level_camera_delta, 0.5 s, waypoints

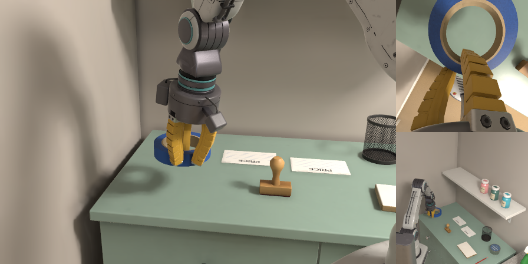R -20 310 708, -12 98 18, 77 -3 64, 20. Camera 401, 0 34 94, 100 0 0

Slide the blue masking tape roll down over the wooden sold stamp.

R668483481500538500485
